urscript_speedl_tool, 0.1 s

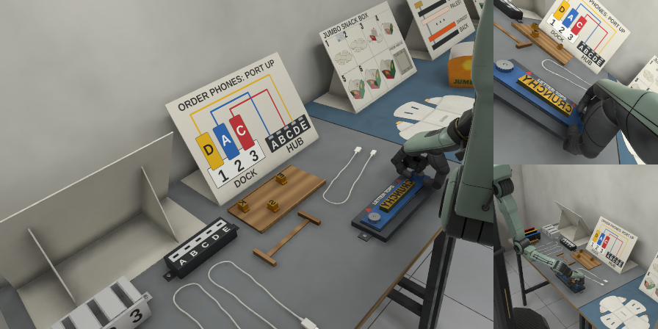R 340 635 775, -2 100 3, -68 -3 73, 16, tips 24 32 128, 23 81 130, 8 52 89, -14 49 80. Base. Camera 660, -8 56 83, 99 14 0

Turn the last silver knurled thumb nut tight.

speedl(in_tool([-0.095, 0.000, -0.002, 0.00, 0.00, 0.00]), a=5)
rq_move(219)
set_thumb([-0.016, -0.007, 0.003])
set_index([0.000, 0.000, 0.000])
set_middle([0.000, 0.000, 0.000])
set_ring([0.000, 0.000, 0.000])
set_base([0.000, 0.000, 0.00])
